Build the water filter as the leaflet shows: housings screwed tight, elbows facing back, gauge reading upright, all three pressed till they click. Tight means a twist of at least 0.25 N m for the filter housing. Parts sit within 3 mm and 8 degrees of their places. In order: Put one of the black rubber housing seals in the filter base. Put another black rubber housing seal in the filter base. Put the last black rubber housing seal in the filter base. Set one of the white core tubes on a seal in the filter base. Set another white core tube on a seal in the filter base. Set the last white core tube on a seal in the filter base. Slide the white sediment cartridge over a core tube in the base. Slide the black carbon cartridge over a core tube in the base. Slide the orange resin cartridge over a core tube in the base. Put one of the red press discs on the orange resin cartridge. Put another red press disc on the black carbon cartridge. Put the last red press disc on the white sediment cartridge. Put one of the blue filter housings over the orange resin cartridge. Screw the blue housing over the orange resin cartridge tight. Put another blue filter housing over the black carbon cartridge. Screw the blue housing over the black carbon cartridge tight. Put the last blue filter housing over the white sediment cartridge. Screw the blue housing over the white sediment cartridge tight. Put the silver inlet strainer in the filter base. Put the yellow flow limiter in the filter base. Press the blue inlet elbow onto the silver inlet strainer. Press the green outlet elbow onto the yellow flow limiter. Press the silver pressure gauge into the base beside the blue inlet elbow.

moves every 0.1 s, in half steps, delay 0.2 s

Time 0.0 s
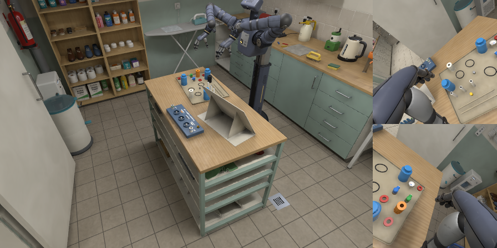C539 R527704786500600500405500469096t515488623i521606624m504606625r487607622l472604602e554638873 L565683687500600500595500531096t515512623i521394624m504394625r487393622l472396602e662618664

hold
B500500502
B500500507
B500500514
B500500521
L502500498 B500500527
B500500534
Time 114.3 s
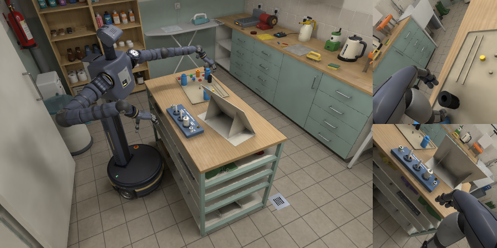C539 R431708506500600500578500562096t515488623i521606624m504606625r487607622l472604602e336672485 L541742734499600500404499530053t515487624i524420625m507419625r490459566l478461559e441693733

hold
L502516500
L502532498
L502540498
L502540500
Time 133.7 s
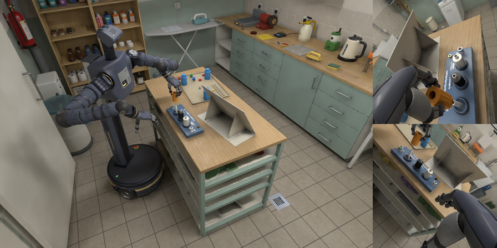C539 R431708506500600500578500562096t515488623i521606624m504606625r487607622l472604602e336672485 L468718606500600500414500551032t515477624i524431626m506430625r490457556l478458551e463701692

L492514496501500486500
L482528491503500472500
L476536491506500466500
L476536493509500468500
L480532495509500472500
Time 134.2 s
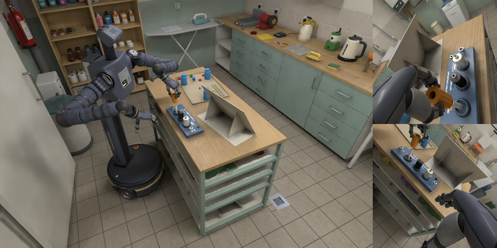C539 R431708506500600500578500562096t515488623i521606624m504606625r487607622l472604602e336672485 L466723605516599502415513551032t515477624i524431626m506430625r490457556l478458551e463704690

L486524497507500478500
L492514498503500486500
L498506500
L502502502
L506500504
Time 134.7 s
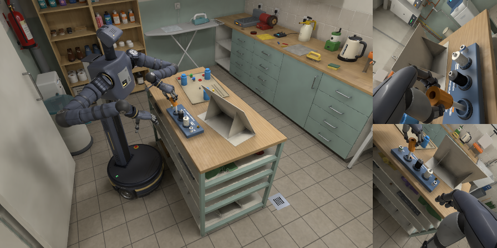C539 R431708506500600500578500562096t515488623i521606624m504606625r487607622l472604602e336672485 L463728604533594506418525552032t515477624i524431626m506430625r490457556l478458551e462706685

L508500504
L508500502500500502500
L510500504497500512500
L512500505493500522500
L516500505491500528500
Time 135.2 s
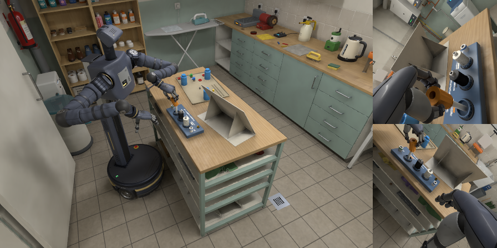C539 R431708506500600500578500562096t515488623i521606624m504606625r487607622l472604602e336672485 L465729605530595506417523552032t515477624i524431626m506430625r490457556l478458551e462706688

L516502505491500532500e496494534
L514502505491500532500
L514502503491500526500
L508500502495500516500
Lt502483497
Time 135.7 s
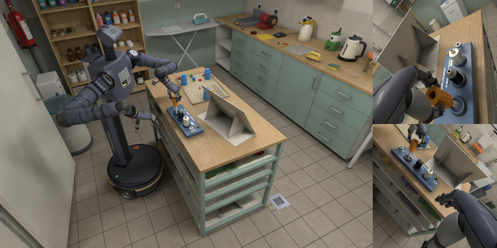C539 R431708506500600500578500562096t515488623i521606624m504606625r487607622l472604602e336672485 L468729606502600498414503551032t515477624i524431626m506430625r490457556l478458551e460706696

hold
L500500500
L500504500
L500518502
L500534502
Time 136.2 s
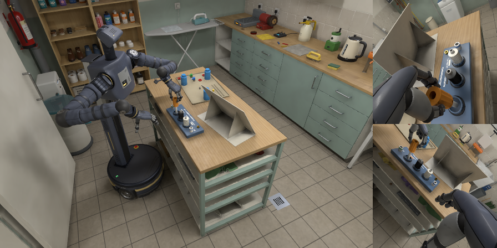C539 R431708506500600500578500562096t515488623i521606624m504606625r487607622l472604602e336672485 L468730606500600497414501551032t515477625i524431626m506430625r490457556l478458551e460706696

L500544500
L498548500
L498544500
L500540500
L500534500
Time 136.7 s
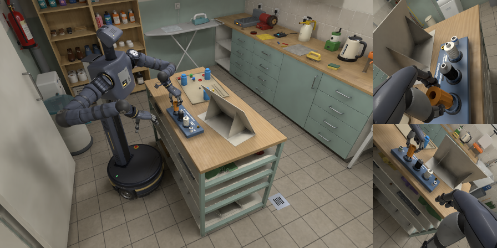C539 R431708506500600500578500562096t515488623i521606624m504606625r487607622l472604602e336672485 L468741606500600498414501551032t515477625i524431626m506430625r490457556l478458551e457711699

L500526500
L498514500
hold
hold
L500502500t501487497i499507498m500505499
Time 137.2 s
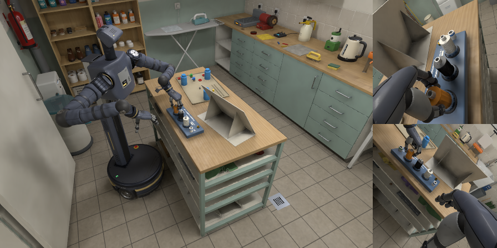C539 R431708506500600500578500562096t515488623i521606624m504606625r487607622l472604602e336672485 L468747606500600497414501550032t515477625i524431626m506430625r490457556l478458551e455714700

Lt500496499i500502499m500502499
L500502500t500501500i500499500m500499500
Lt500502500i500498500m500498500
Lt500503500i500497500m500497500
Lt500504500i500496500m500496500
Lt500506500i499492500m500493500r500500503l500502504
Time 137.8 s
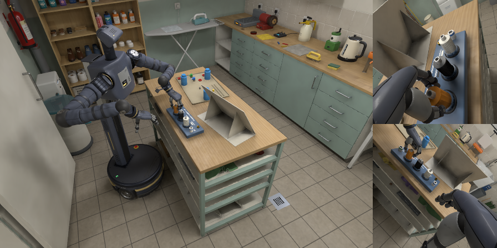C539 R431708506500600500578500562096t515488623i521606624m504606625r487607622l472604602e336672485 L468747606500600497414501550037t515480625i525428625m506428625r490457556l478458551e455714700

L500496502t500504500i499494500m500495500r500501504l500501503
L500474502r500502507l501502505e510482502
L504452510500498500500r500501504l501501503
L516452539500486500500r500499503
L525468571500474500500r500500502l500500502
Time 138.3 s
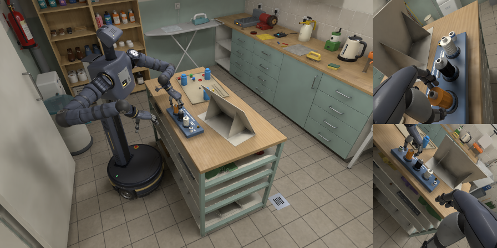C539 R431707506501600500578500562096t515488623i521606624m504606625r487607622l472604602e336672485 L469742607500600497413501550049t515485625i524421625m506422625r490459562l479461556e456711700

L532488595500466500500r500500502
L537506602500462502500l500500502
L539514604500460502500r500500502e463478576
L539516602502460500500l501500501
L539514602502462500500r500501501l501500501
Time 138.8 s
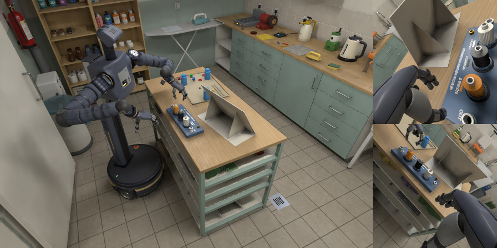C539 R430708506500600500578500562096t515488623i521606624m504606625r487607622l472604602e336672485 L477739631500600497402501521049t515485625i524421625m506422625r490459565l478461558e450706718

L539514604502462500500
L539514604502460500500
L539516604500460500500
L539514602500462500500
L537514602502462502500e468466537
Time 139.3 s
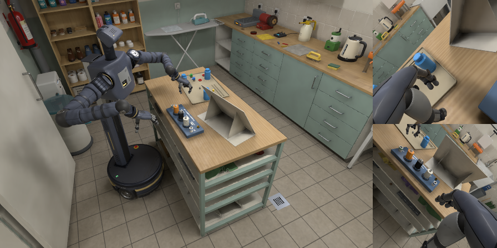C539 R430707506501600500578500562096t515488623i521606624m504606625r487607622l472604602e336672485 L488743659501600498401500484049t515485625i524421625m506422625r490460566l479461559e438699734

L537514602502462502500e473464531
L539514604502460500500
L539514604500460500500
L539514602500462500500
L539514602502462500500
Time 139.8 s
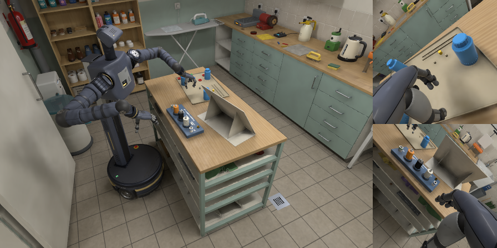C539 R430708506500600500578500562096t515488623i521606624m504606625r487607622l472604602e336672485 L498747687500600498413499450049t515485625i524421625m506422625r490460566l479461559e430691742

L537514602502460500500
L537514604502460500500
L539514604502462500500
L539514602502462500500
L539514602500462500500
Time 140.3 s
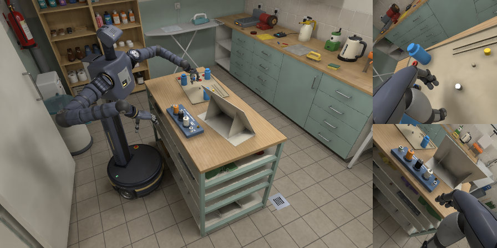C539 R430708506501600500578500562096t515488623i521606624m504606625r487607622l472604602e336672485 L509751715500600499437500422049t515485625i524421625m506422625r490460566l479461559e428689744

L537514600500462500500
L534514595502464500500
L527510575502472500500e521510483
L520506553502480500500
L511502526502488500500
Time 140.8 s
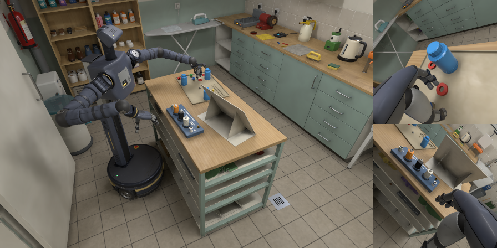C539 R431707506501600500578500562096t515488623i521606624m504606625r487607622l472604602e336672485 L518755741500600499466499406049t515485625i524421625m506422625r490460566l479461559e433692740

L502502508
hold
hold
L502518498
L502534498
L502538500
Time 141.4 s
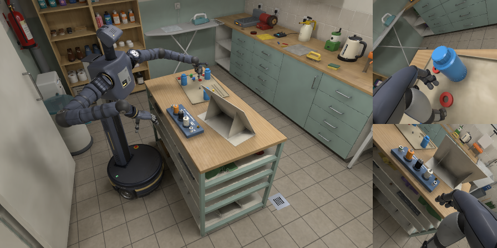C539 R430708506500600500578500562096t515488623i521606624m504606625r487607622l472604602e336672485 L520756744500600500471500404049t515485625i524421625m506422625r490460566l479461559e435694738

L500530500
L500518500
hold
hold
hold
